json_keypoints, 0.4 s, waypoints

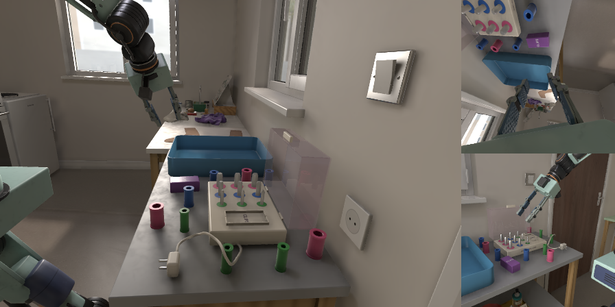R 383 278 270, 15 61 -78, -93 -18 -33, 48. Base. Camera 504 -469 415, 9 94 -32, 100 -8 5
{"arm": {"points": [364.8, 204.7, 363.2, 414.7, 284.3, 281.2, 351.7, 272.1, 259.1]}, "base": [0.0, 0.0, 0.000]}

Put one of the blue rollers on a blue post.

{"arm": {"points": [381.5, 211.2, 342.2, 421.4, 285.9, 250.6, 375.1, 245.0, 222.4]}, "base": [-0.5, 0.3, 0.000]}
